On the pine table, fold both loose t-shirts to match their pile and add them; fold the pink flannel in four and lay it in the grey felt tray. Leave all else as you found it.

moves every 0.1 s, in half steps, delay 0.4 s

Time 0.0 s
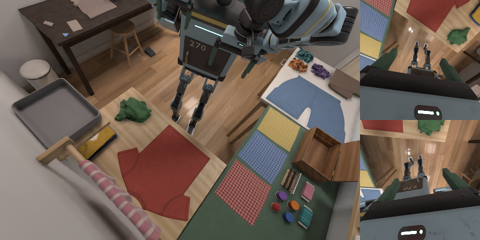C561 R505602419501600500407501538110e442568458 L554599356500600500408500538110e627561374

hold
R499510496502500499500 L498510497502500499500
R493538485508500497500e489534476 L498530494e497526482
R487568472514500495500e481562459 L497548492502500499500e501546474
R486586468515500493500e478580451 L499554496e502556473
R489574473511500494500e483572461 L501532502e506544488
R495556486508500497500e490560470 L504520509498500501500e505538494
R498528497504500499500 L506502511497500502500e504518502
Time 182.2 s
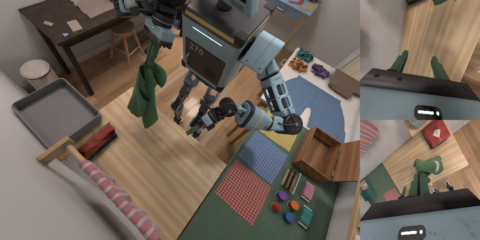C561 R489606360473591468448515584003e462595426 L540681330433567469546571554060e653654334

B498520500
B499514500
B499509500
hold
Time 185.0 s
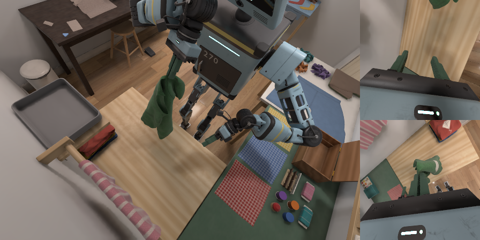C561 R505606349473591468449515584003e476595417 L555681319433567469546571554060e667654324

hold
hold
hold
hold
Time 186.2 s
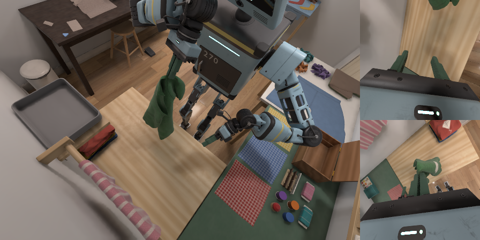C561 R505606349473591468449515584003e476595417 L555681319433567469546571554060e667654324

hold
hold
hold
hold
hold
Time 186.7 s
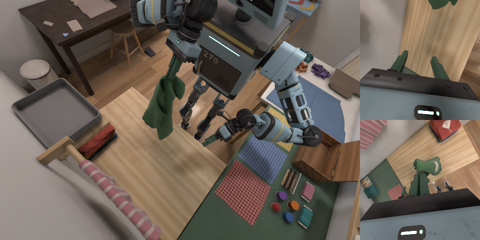C561 R505606349473591468449515584003e476595417 L555681319433567469546571554060e667654324

hold
hold
hold
hold
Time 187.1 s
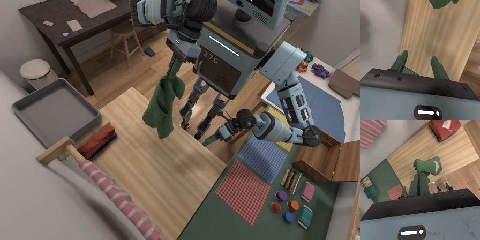C561 R505606349473591468449515584003e476595417 L555681319433567469546571554060e667654324

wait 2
R500500500502494503500
R498500501504488505500e497488510
R498500501505484506500e497476515
R500500503506480508500e496472518
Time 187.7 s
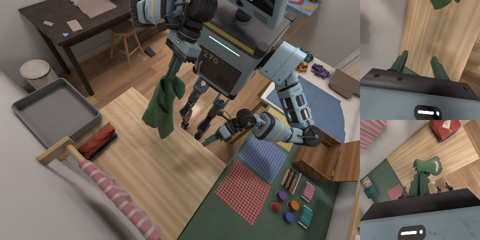C561 R505606349473591468449515584003e476595417 L555681319433567469546571554060e667654324

R500504503506478508500e496474518
R498500501506476508500e497472520
R497500502507474510500e501470517
R498502504508472511500e501472517
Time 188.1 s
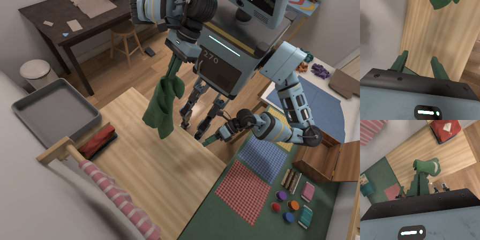C561 R505606349472591468440510580003e476591419 L555681319433567469546571554060e667654324

R498500504510470513500e500472520
R497500502510470513500e503472518
R498500501510470513500e504476515
R500500503510468513500
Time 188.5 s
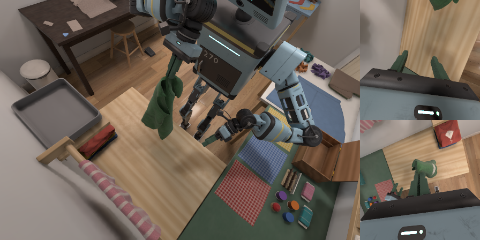C561 R504606349472590468426501568003e475585423 L555681319433567469546571554060e667654324

R497504502511466512500
R497500502510466513500
R497500502510468513500
R498502504510468513500e498496507
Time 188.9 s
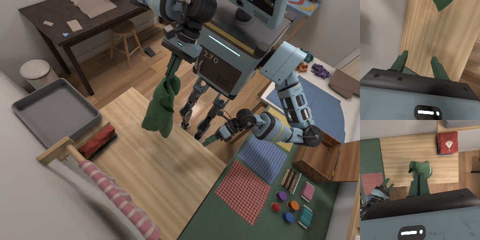C561 R504607350471590468413489549003e475581426 L555681319433567469546571554060e667654324

R498502504510468513500
R497500502510466513500
R498502501511466514500
R498502501511468514500
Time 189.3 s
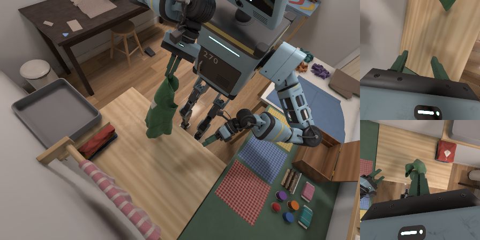C561 R503607350471590467406478524003e475581427 L555681319433567469546571554060e667654324

R498502504510468513500
R498502504510468513500
R497500502510468513500
R497500502510468513500
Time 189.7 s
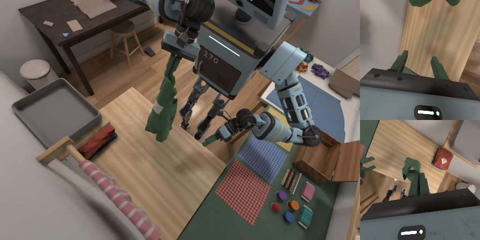C561 R503607351470589466405467498003e474581428 L555681319433567469546571554060e667654324

R497502502510468513500
R497502502510470513500
R500500503508472511500e498496507
R500500503508474511500
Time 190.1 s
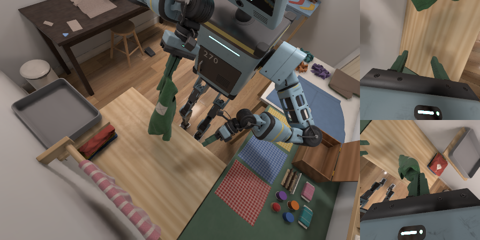C561 R502608352470589466412460473003e473582429 L555681319433567469546571554060e667654324

R498500501507474510500
R498500501507476510500
R497502502506480508500
R498502501505484506500
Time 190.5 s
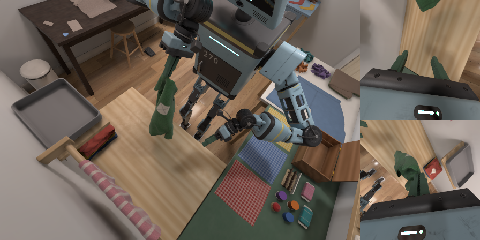C561 R502608352469588465425455452003e473582429 L555681319433567469546571554060e667654324

R498500501505486506500
R498500501504488505500
hold
R500500500
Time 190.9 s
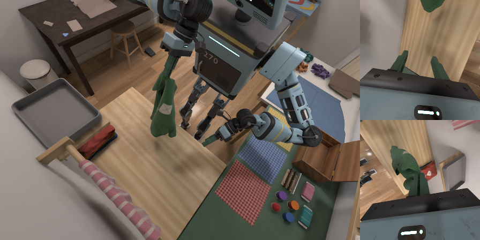C561 R501608352470588464437453438003e472582430 L555681319433567469546571554060e667654324

R501498502500500500500
hold
R500500500
hold
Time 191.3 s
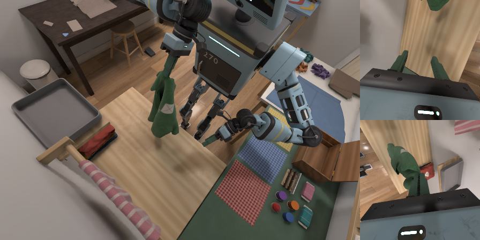C561 R501608353470588464443453433003e472582430 L555681319433567469546571554060e667654324

hold
hold
hold
R500500500
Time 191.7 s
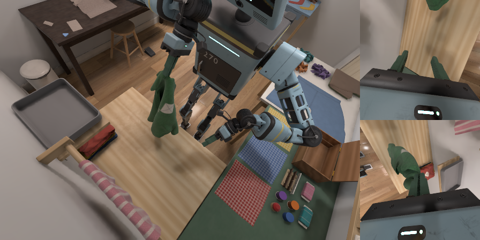C561 R501608353470588464443453433003e472582430 L555681319433567469546571554060e667654324

hold
hold
hold
hold
